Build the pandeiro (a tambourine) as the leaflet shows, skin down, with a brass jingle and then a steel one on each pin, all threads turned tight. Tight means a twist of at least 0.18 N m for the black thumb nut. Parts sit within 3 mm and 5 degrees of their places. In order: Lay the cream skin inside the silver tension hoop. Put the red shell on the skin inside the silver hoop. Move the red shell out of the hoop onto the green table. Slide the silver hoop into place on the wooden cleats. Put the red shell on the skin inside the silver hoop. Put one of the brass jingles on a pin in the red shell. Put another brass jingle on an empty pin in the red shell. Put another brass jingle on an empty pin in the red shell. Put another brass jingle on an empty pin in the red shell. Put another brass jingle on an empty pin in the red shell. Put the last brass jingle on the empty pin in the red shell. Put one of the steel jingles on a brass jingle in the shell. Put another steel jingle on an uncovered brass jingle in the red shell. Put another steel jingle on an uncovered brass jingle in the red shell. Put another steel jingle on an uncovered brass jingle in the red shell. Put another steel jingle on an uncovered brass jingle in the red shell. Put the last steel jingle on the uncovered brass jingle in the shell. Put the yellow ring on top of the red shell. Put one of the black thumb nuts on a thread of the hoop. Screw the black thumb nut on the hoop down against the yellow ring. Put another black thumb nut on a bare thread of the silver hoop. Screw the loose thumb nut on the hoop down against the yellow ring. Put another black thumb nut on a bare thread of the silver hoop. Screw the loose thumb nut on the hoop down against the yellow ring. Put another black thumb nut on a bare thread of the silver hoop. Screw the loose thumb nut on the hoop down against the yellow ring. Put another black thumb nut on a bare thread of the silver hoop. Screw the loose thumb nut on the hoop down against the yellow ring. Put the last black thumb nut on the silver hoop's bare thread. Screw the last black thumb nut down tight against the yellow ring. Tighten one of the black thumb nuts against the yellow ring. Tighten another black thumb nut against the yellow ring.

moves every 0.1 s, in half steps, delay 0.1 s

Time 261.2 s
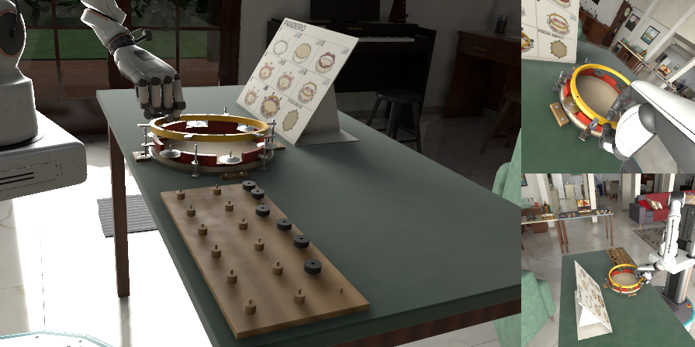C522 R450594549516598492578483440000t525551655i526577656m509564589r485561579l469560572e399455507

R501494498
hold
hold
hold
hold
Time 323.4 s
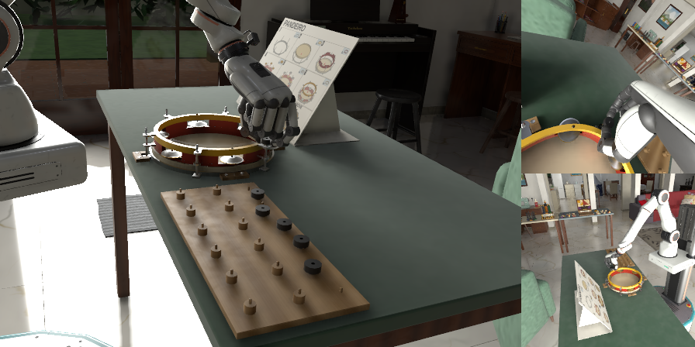C522 R510591513501600500567500425009t524545655i525585656m509564589r486561579l469560572e425454489

R497502501499598502500
R497500501499598504500
R499500504501598504500
R499500502501598503500
R499500502501598503500
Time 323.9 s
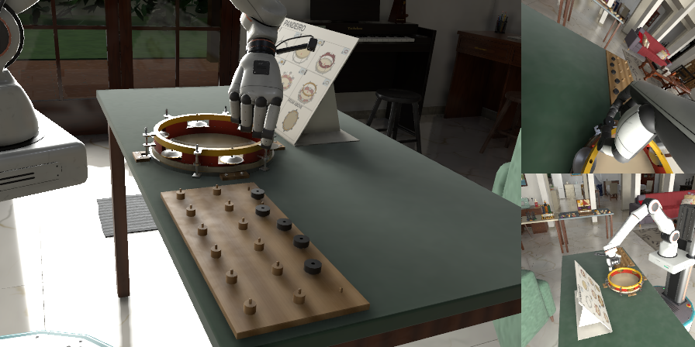C522 R510591513501600499479500402008t525545654i525586656m509564589r486561579l469560572e441468498

R499500502501598503500
R501500503502596501500
R501500503502596501500
R501500503502598501500
R501500503504600501500
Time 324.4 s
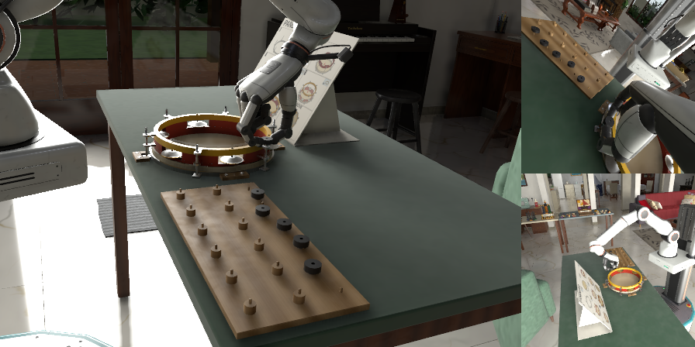C522 R510592514500600498409500459008t526546654i525586656m509564589r486561579l469560572e455479494

R502498501504590501500
R502498501504556501500
hold
R500498500503502499500
hold
